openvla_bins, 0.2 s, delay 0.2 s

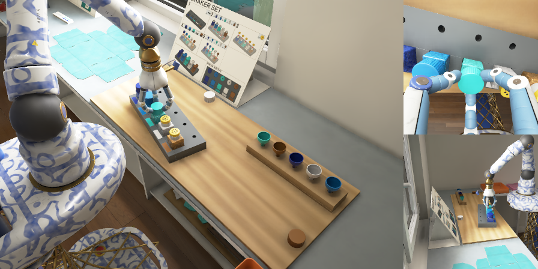R -147 -93 1107, 1 72 69, 20 68 -71, 34, tips 0 -24 145, 21 13 145, -22 13 145. Base. Camera 798, -2 -72 -69

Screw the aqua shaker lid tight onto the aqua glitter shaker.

128 128 128 128 176 173 34 128 128 128 128 128 128 128 128 128 128 128 128
